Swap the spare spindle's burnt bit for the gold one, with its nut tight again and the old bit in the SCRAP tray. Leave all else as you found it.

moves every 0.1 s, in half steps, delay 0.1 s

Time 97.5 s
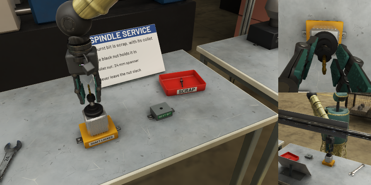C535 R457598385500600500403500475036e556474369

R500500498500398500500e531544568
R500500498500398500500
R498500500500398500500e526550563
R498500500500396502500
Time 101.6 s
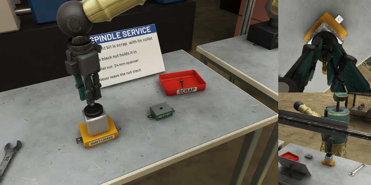C535 R457599385499600500569501427020e570504403

R498500498498606498500
R498500498498606500500e484456460
R498500498498606500500
R498500498498606500500e482454451
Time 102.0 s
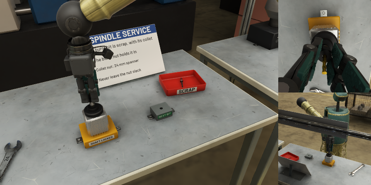C535 R457599385499600501496501400020e567494395

R498500498498604500500
R498500498498604500500e476456446
R498500498498606500500
R498500498498606500500e470458437
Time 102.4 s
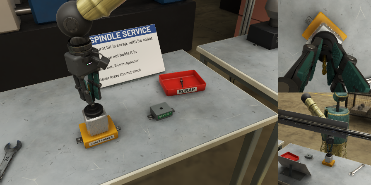C535 R457599385500600501426500433020e563483383

R498500498498606500500
R498500498498606500500e466462430
R498500498498606500500
R498500498498606500500e459468424
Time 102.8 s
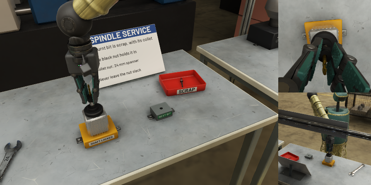C535 R457599385499600500400499507020e556474368

R498500498500604498500
R498500498500604498500e454478419
R498500498500606498500
R500500498498606498500e450488418
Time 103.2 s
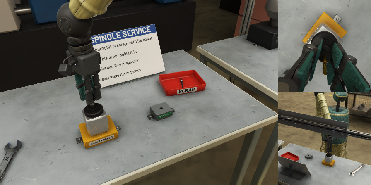C535 R457599385499600500436499576020e547468351

R500500498498604498500
R500500498498600498500e450498424
R498500498498574498500
R498500498500544498500
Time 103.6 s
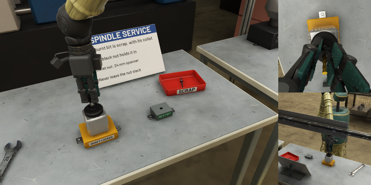C535 R457599385499600500506500600020e536466333

R500500498500520500500
hold
hold
R500500498500498500516
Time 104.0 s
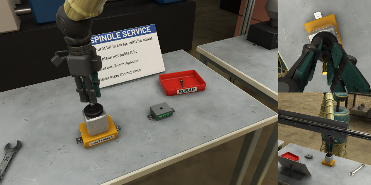C535 R457599385500600500520500598020e533466328

hold
hold
hold
R500498500500494500500
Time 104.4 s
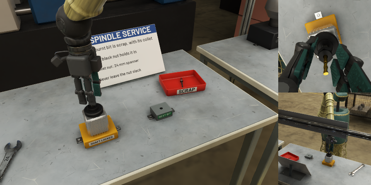C535 R457599385500600500519500598036e533466328

R500498500500470500500
R500500500500440500500e530498551
R500502500500416500500
R500500500500402500500e547506579
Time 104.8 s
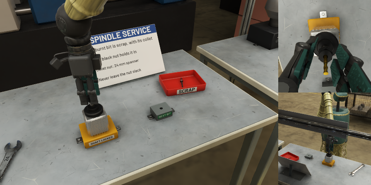C535 R457599385500600500488500599036e536466333

R500500498500398500500
R500500500500398500500e548514584
R500500500500398500500
R500500500500398500500e544526583
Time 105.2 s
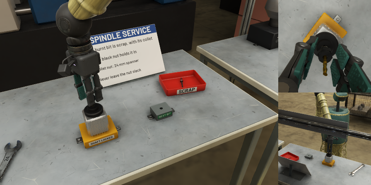C535 R457599385500600500422500563036e546468350

R500500500500398500500
R500500500500398500500e541534578
R498500498500396502500
R500500498500396502500e538540573
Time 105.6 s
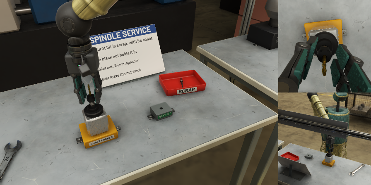C535 R457599385500600500400500490036e555474367

R500500500500398500500
R500500500500398500500e529548567
R498500500502396500500
R500500500502402500500e523546558
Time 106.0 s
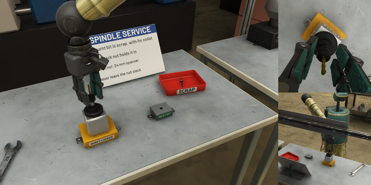C535 R457599385500600500436500423036e562483382

R500500498500426500500
R500500498500454500500
R500500500500476500500
hold
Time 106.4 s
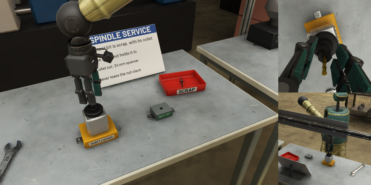C535 R457599385500600500480500402036e566490392

hold
R500502498500502500464
hold
hold
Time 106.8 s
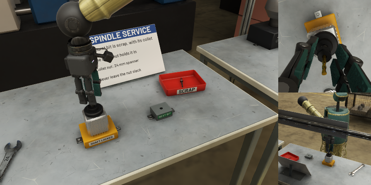C535 R457599385500600500481500402028e566491392

R498498498
hold
hold
R498498498500534500500
R498498498498572500500e487470465
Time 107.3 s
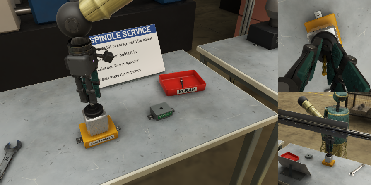C535 R457599385500600500478500402020e566491392

R498500498498594500500
R500500498498602500500e477456444
R500500498500606500500e474456439
R500500498500604500500
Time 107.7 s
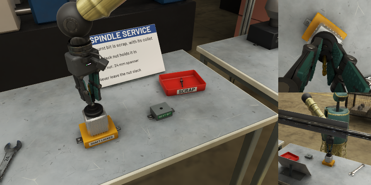C535 R457599385500600500420500440020e562483382

R500500498498594500500
R500500498498576500500e474472450
R500500498500544500500
hold
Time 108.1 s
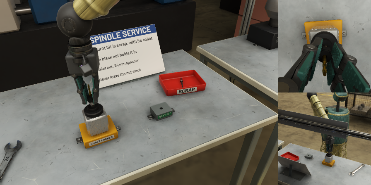C535 R457599385499600500400499499020e556475369

hold
R500500498500534500500e488492479
R500500498500572500500
R500500498498592498500
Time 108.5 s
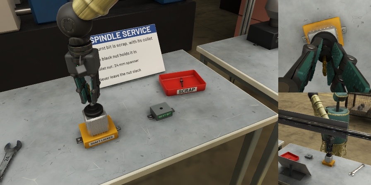C535 R457599385499600500402499520020e554473365

R500500498498600498500e456476426
R500500498500604498500
R500500498500604498500e453484421
R500500498500594498500
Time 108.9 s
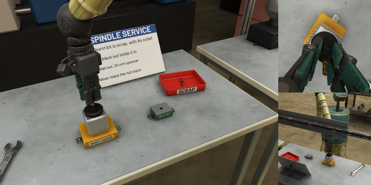C535 R457599385499600500442499582020e545468349

R500500498498574498500
R500500498498542498500
R500500498500514498500
hold
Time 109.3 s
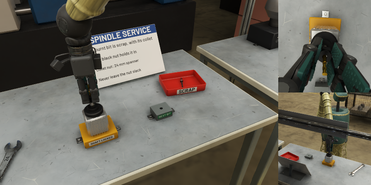C535 R457599385500600500484499599020e538466337

hold
R500500498498534500500
R500500498498570500500e467500450
R500500498500578498500
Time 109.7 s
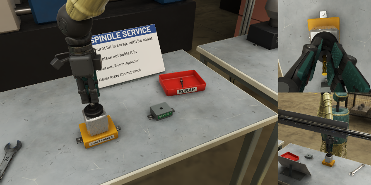C535 R457599385499600500502500600020e536466334

R500500498498570498500
R500500498498544498500e478504469
R500500498500518500500
hold
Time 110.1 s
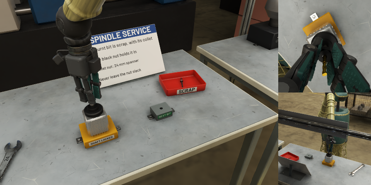C535 R457599385500600500541500591020e530467324

hold
R500500498500502500516
hold
hold
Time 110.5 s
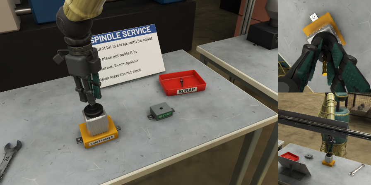C535 R457599385500600500542500591026e530467324

R500498500
R500498502500496500500
R500498500500470500500
R500500500500440500500
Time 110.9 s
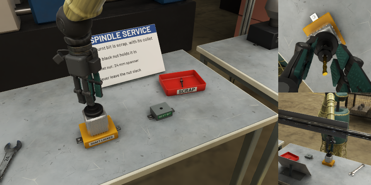C535 R457599385500600500539500592036e530467324

R502500500500416500500e543496566
R500500500500402500500
R500500500500398500500e550504582
R498500498500396500500
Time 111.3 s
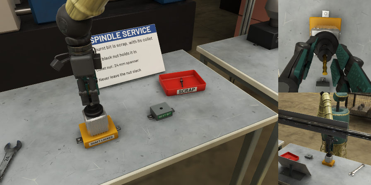C535 R457599385500600500475500597036e538466337

R500498500500398500500e550514582
R500498500500398502500
R500500500500396502500
R500500498500396500500e543528578
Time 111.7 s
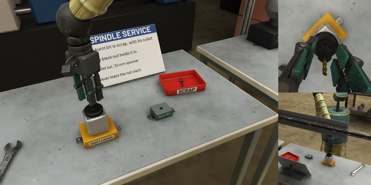C535 R457599385500600500414500551036e548469354

R498500498500398500500
R500500500500398500500e539538578
R500500500500398500500
R500500500500396500500e534544570
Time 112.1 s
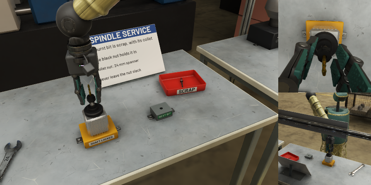C535 R457599385500600500403500476036e557476371

R498500498500396500500
R500500500500402502500e528544561
R500500500500426502500
R500500498500452500500e512524529
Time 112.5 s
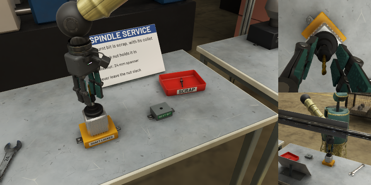C535 R457599385500600500445500417036e564485385

R499500496500478500500
R498500498500494500500
hold
R500500500500500500464
